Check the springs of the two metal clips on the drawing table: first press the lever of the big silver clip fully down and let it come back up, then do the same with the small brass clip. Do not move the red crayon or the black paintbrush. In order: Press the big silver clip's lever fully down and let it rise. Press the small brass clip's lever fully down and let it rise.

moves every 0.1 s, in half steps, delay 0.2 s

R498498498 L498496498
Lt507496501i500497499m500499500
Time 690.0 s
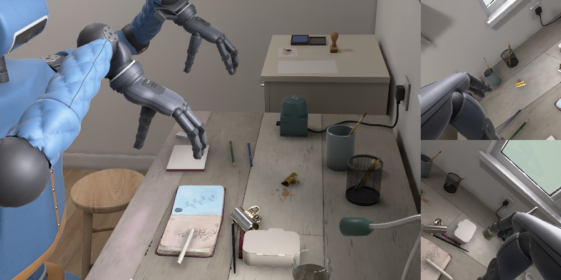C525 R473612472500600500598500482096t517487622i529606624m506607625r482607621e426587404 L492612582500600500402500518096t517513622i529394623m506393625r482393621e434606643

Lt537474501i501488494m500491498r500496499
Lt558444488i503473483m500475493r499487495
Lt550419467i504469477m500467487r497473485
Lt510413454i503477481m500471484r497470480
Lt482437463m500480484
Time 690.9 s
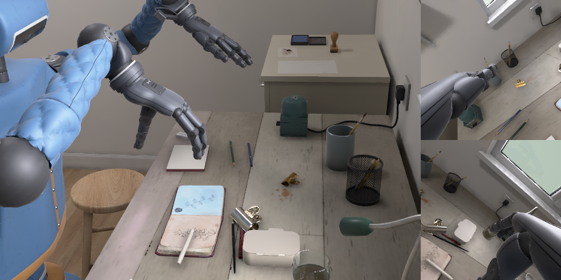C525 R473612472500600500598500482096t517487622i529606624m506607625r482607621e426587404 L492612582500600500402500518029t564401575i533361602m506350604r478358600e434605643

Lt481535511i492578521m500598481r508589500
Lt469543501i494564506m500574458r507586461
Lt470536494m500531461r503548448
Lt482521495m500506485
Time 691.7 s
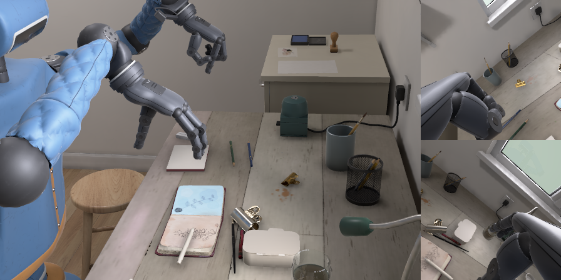C525 R473612472500600500598500482096t517487622i529606624m506607625r482607621e426587404 L492612582500600500402500518000t534454586i523454623m506456579r487459568e434606643

Lt505501499
Lt505500499
hold
Lt505500499
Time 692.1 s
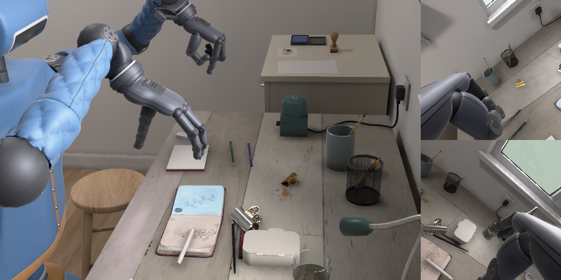C525 R473612472500600500598500482096t517487622i529606624m506607625r482607621e426587404 L492612582500600500402500518000t534456582i523453624m506457575r487459567e434606643

Lt504500499
hold
Lt501500500
hold
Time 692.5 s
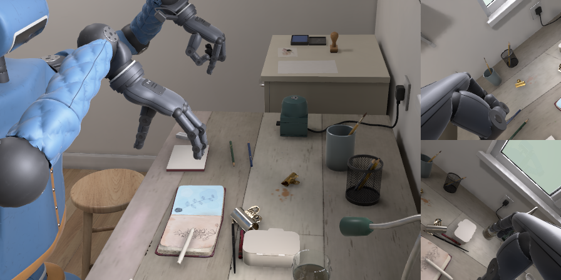C525 R473612472500600500598500482096t517487622i529606624m506607625r482607621e426587404 L492612582500600500402500518000t540456581i523453624m506457575r487459567e434606643

hold
hold
hold
L496494499
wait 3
L502502481500502498500t487500500
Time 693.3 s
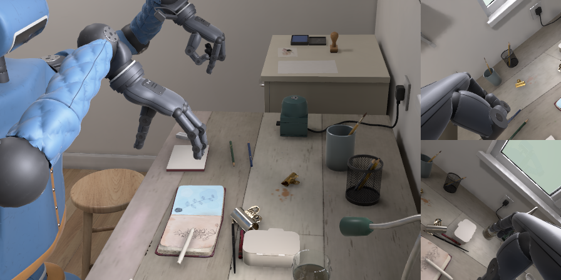C525 R473612472500600500598500482096t517487622i529606624m506607625r482607621e426587404 L492612582500600500402500518000t541456581i523453624m506457575r487459567e434605643

L506510464499504496500t484500500
L514518444499504496500
L518524428499506494500
L522532415498508492500t497500499
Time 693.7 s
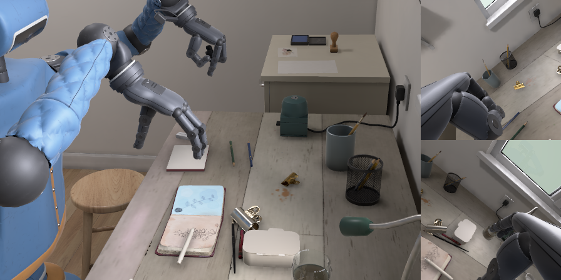C525 R473612472500600500598500482096t517487622i529606624m506607625r482607621e426587404 L492613578501600500402501519000t530456581i523453624m506457575r487459567e436606642

L524536408498508490500
L524540406496508491500
L524542408496508493500e546518449
L525544410498508492500
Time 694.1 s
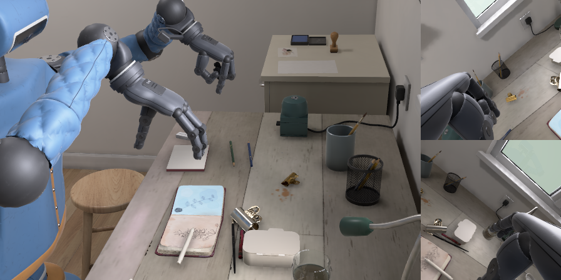C525 R473612472500600500598500482096t517487622i529606624m506607625r482607621e426587404 L498620561506600498403506524000t524456581i523453624m506457575r487459567e447609633

L523546411498508490500
L523552413496508491500
L524554417496508491500
L522558419496508491500
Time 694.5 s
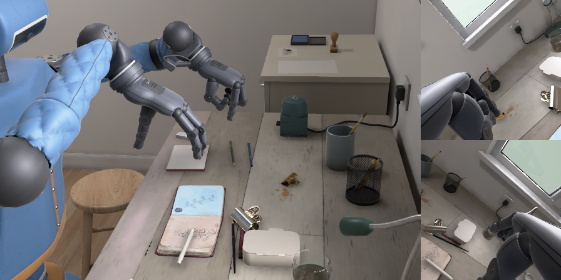C525 R473612472500600500598500482096t517487622i529606624m506607625r482607621e426586404 L504630541511599496405512530000t523456581i523453624m506457575r487459567e456613622

L519562422498508490500
L518568426498508490500e517538451
L517572432496508491500e513538456
L515570447496508493500
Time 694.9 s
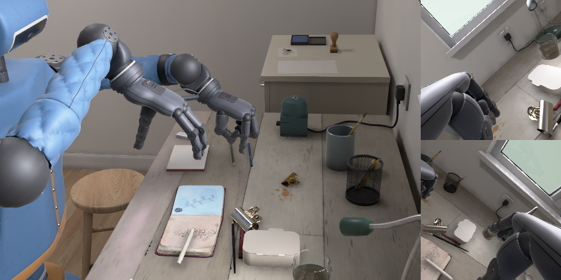C525 R473612472500600500598500482096t517487622i529606624m506607625r482607621e426586404 L510644523517598493408519535000t523456581i523453624m506457575r487459567e462621609

L510562463496506493500
L505546476499504494500
L503530487499502496500
L501512494
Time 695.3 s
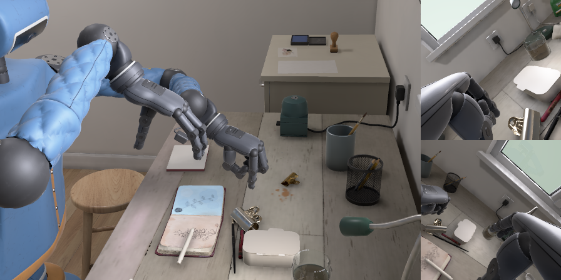C525 R473612472500600500598500482096t517487622i529606624m506607625r482607621e426587404 L513660510523597490412525540000t523456581i523453624m506457575r487459567e464631601

hold
hold
L498498502
hold
L498498502
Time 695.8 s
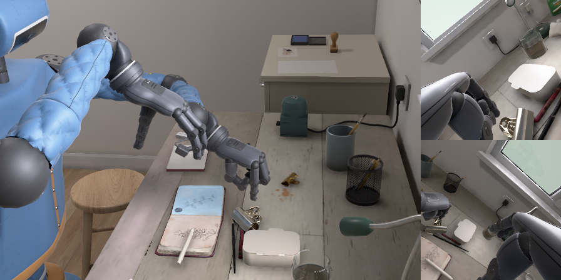C525 R473612472500600500598500482096t517487622i529606624m506607625r482607621e426587404 L514663509524597489412526541000t523456581i523453624m506457575r487459567e463632601

L499498504
hold
hold
hold
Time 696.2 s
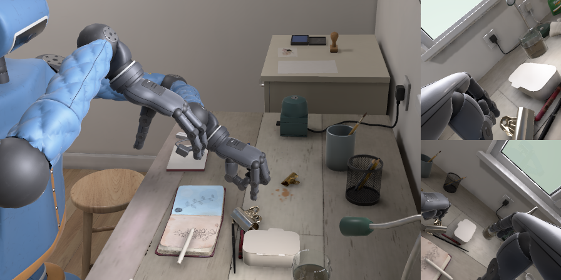C525 R473612472500600500598500482096t517487622i529606624m506607625r482607621e426587404 L514664509524597489412526541000t523456581i523453624m506457575r487459567e463632601

L498510498
L498522498
L498526500
L498522500
L500520502
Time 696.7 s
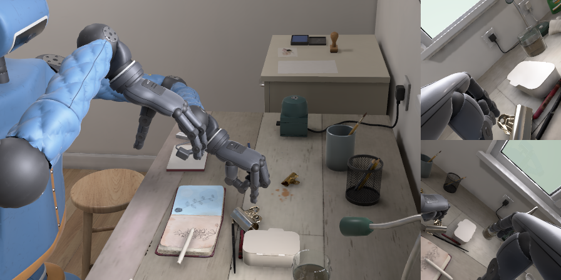C525 R473612472500600500598500482096t517487622i529606624m506607625r482607621e426587404 L514666509523597489412526541000t523456581i523453624m506457575r487459567e463634601

L505518503
L505518505
L503520505i500502499
L503532505500500502500e496508501
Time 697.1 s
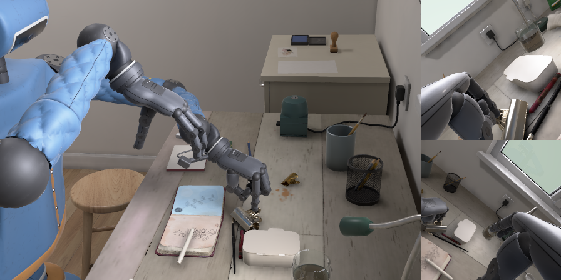C525 R473612472500600500598500482096t517487622i529606624m506607625r482607621e426587404 L515671509524597489412526541000t523456581i523453624m506457575r487459567e462637601

L501538506i500501500
L497542505
L495544503
L495536503i500498501
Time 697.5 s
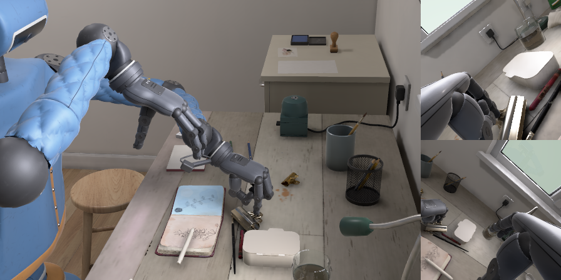C525 R473612472500600500598500482096t517487622i529606624m506607625r482607621e426586404 L516674509524596488413527541000t523456581i523455623m506457575r487459567e461637602

Lt500499500
R500498500
L492534502
L492532502
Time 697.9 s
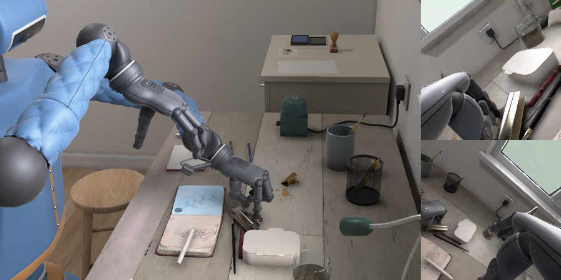C525 R473612472500600500598500482096t517487622i529606624m506607625r482607621e426587404 L516676510525596487413528540000t523457581i523453624m506457575r487459567e461639602

L492520500
L494504499
L493492497
L491482498
L491484496
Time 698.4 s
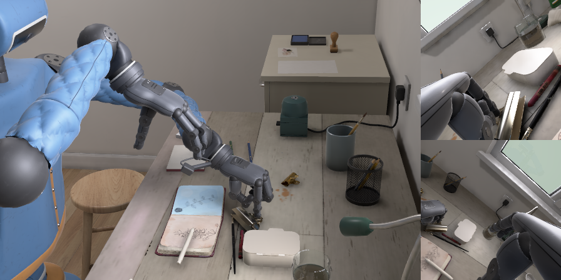C525 R473612472500600500598500482096t517487622i529606624m506607625r482607621e426587404 L516675510524596488413527540000t523456581i524453624m506457575r487459567e461638602

L491488498
L491490498
L493486497
L495478497
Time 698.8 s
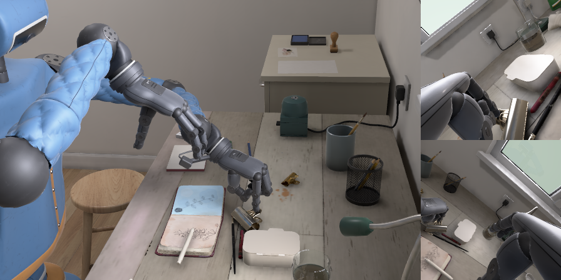C525 R473612472500600500598500482096t517487622i529606624m506607625r482607621e426586404 L515671509523597489412526541000t523456581i524452624m506457575r487459567e462636601

L496474501e506482499
L502462510500498500500i500501500
L513452522500494500500
L528448541500490500500
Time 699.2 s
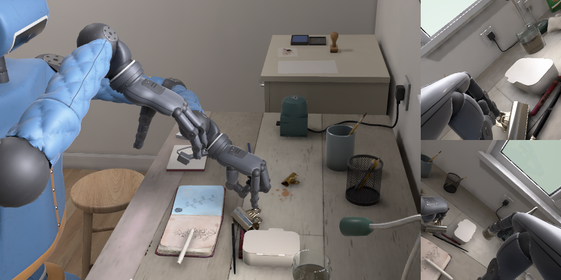C525 R473612472500600500598500482096t517487622i529606624m506607625r482607621e426586404 L514668509523597489412526541000t523456581i524452624m506457575r487459567e462634601

L541452560500488500500
L548464573500488500500
L550478577500488500500e488482538
L553492578500488500500e487486534
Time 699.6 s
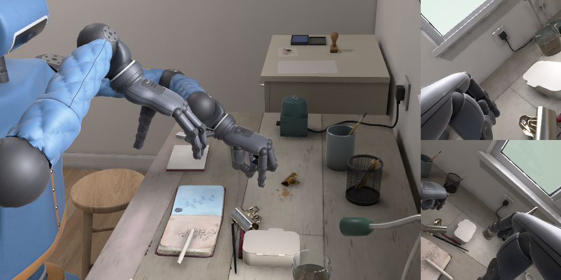C525 R473612472500600500598500482096t517487622i529606624m506607625r482607621e426586404 L520658518524597490410526535000t523456581i523453624m506457575r487459567e462629606

L553502578500488498500e486494530
L552516576500488500500
L549524571500488500500
L541530560500490498500
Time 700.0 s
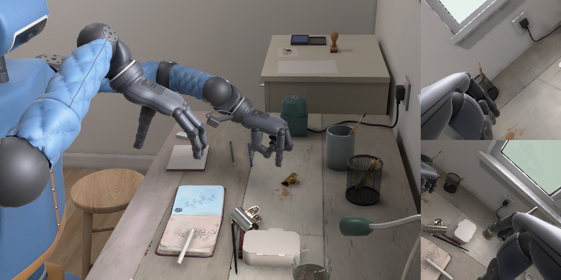C525 R473612472500600500598500482096t517487622i529606624m506607625r482607621e426586404 L532656535525597492407526527000t523456581i523453624m506457575r487459567e459626614

L529534547502492498500
L519532530502494500500
L510524516500496500500
L501512506
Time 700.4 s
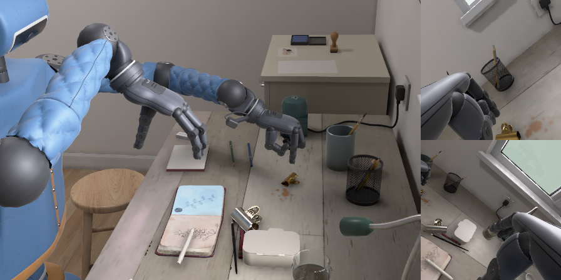C525 R473612472500600500598500482096t517487622i529606624m506607625r482607621e426586404 L541663548525597495405526520000t523456581i523453624m506457575r487459567e457628617

hold
L498496498
hold
hold
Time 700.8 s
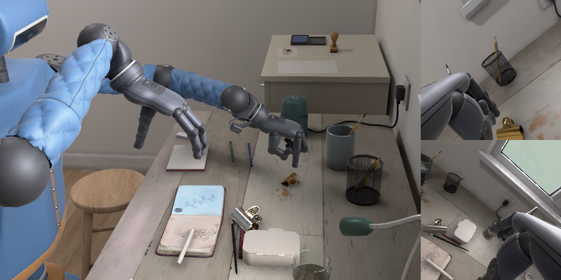C525 R473612472500600500598500482096t517487622i529606624m506607625r482607621e426586404 L543666550525597495405526518000t523456581i523453624m506457575r487459567e456630618

hold
L498496498
L497496497
L497496497
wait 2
L498510500500498500500
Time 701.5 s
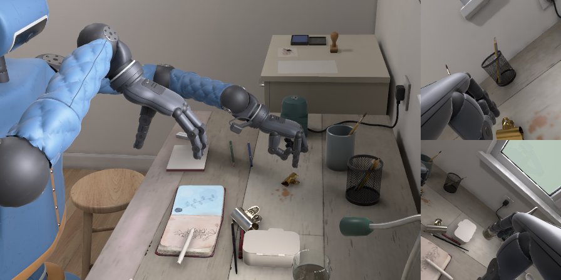C525 R473612472500600500598500482096t517487622i529606624m506607625r482607621e426586404 L543666550525597495405526518000t523456581i523453624m506457575r487459567e456630617

L497522503
L497528503
L500524500
L502518498
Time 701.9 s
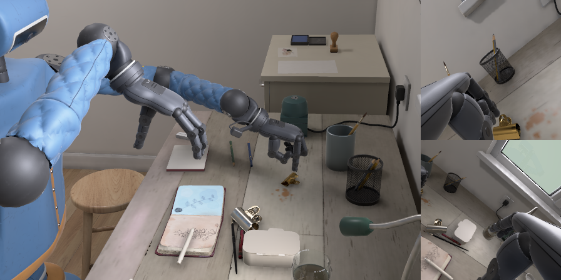C525 R473612472500600500598500482096t517487622i529606624m506607625r482607621e426586404 L543670550525597495405526517000t523456581i523453624m506457575r487459567e456631617

L502516498
L502518498e506504490
L501526496
L500534498
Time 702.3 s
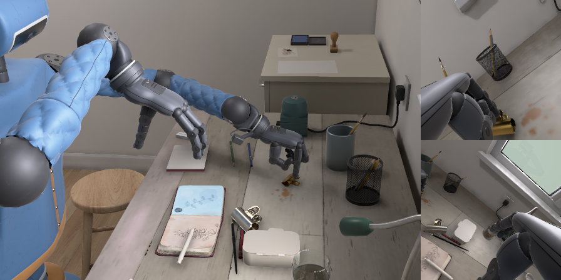C525 R473612472500600500598500482096t517487622i529606624m506607625r482607621e426586404 L543674550526597495405526517000t523456581i523453624m506457575r487459567e456633617

L498538498
L496530501
hold
hold
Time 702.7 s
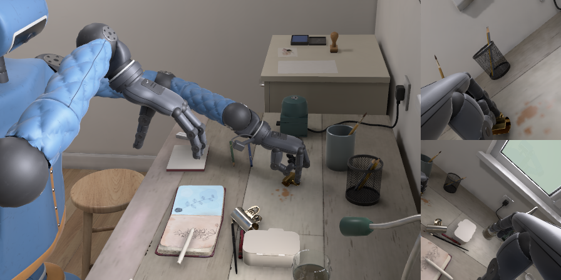C525 R473612472500600500598500482096t517487622i529606624m506607625r482607621e426586404 L544677549527596494405528517000t523456581i523453624m506457575r487459567e456635616

R500498500
L493524504i500501500
L495512503
L496500501
L496488501
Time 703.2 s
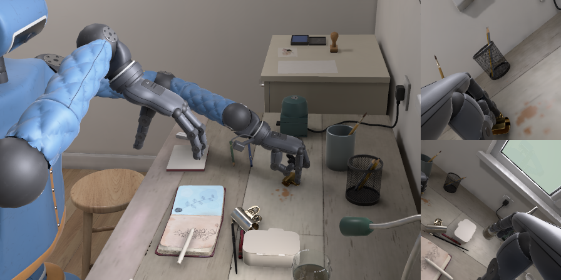C525 R473612472500600500598500482096t517487622i529606624m506607625r482607621e426587404 L544677549527596494405527517000t523456581i524452624m506457575r487459567e456635615

L495482503
L495482503
L495484503i500502499
L493482504
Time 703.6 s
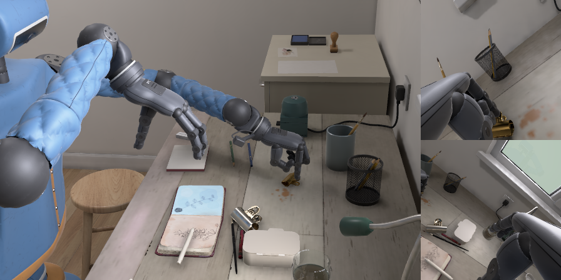C525 R473612472500600500598500482096t517487622i529606624m506607625r482607621e426587404 L544674549526596495405526517000t523456581i524453624m506457575r487459567e456634616

L493472504i500501500
L492456502i500499501
L492440502i500499500
L482422502e504464507
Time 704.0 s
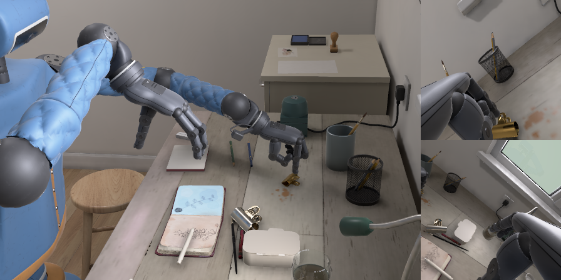C525 R473612472500600500598500482096t517487622i529606624m506607625r482607621e426587404 L543670550525597495405526517000t523456581i523453624m506457575r487459567e456632617

L468412505e499458515
L453412509i500499500e493462522
L441422510
L439436510
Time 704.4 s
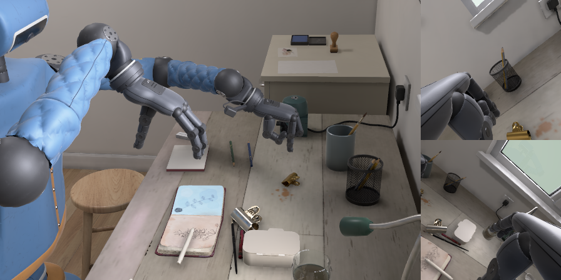C525 R473612472500600500598500482096t517487622i529606624m506607625r482607621e426586404 L538653551526597495405526517000t523457581i523453624m506457575r487459567e456625620

L445450511
L457468508
L468478505
L482490502
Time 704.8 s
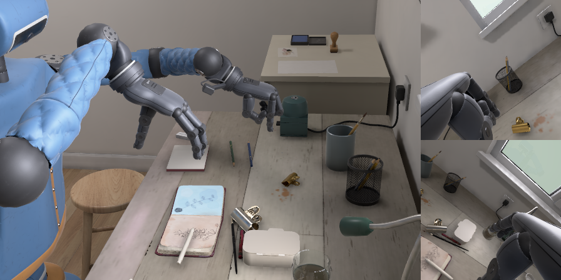C525 R473612472500600500598500482096t517487622i529606624m506607625r482607621e426586404 L526641553526596495405526517000t523457581i523453624m506457575r487459567e452619626

hold
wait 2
L498496498
Lt500499502i500496501
Lt499501517i502482504m500499511r500501504
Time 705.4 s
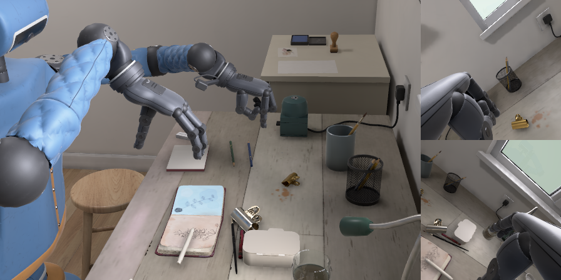C525 R473612472500600500598500482096t517487622i529606624m506607625r482607621e426586404 L523639554525597495405526517000t523457581i523453624m506457575r487459567e451618628

Lt497519537i504461504m500486532r500499524
Lt493542539i505452500m500456545r499473549
Lt495552523i504457496m500443535r496446548
Lt498534507m500452515r495438526
Lt500519498m500480502
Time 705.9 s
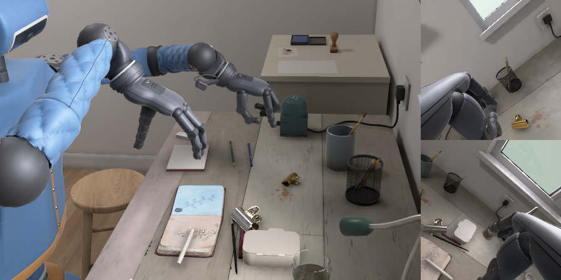C525 R473612472500600500598500482096t517487622i529606624m506607625r482607621e426586404 L523639554525597495405526517026t520474617i526421629m506442610r487457595e451618628

Li501495498m500491499
Lr499494499
Lt500502499
hold
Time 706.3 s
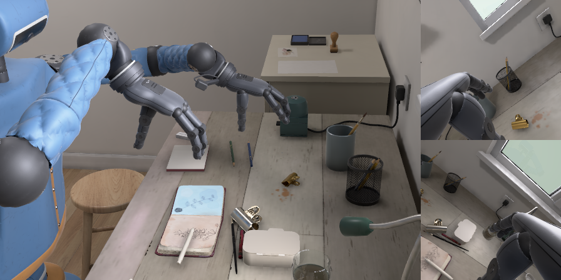C525 R473612472500600500598500482096t517487622i529606624m506607625r482607621e426586404 L523639554525597495405526517096t517511623i529396624m506397625r482396622e451618628

hold
hold
hold
hold
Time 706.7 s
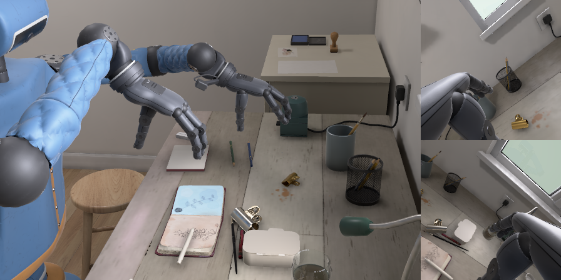C525 R473612472500600500598500482096t517487622i529606624m506607625r482607621e426586404 L523639554525597495405526517096t517513622i529398625m506393624r482394621e451618628

hold
hold
hold
hold
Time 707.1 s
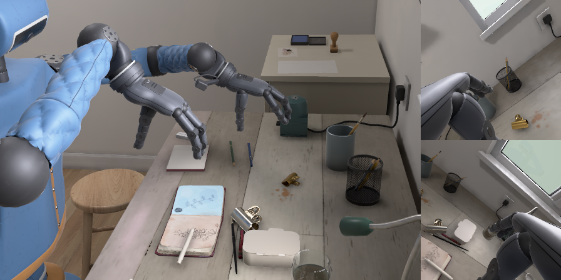C525 R473612472500600500598500482096t517487622i529606624m506607625r482607621e426586404 L523639554525597495405526517096t517513622i529398625m506393624r482393621e451618628

hold
hold
hold
hold
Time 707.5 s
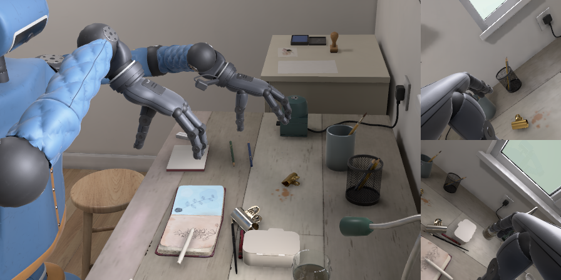C525 R473612472500600500598500482096t517487622i529606624m506607625r482607621e426586404 L523639554525597495405526517096t517513622i529398625m506393624r482393621e451618628

done
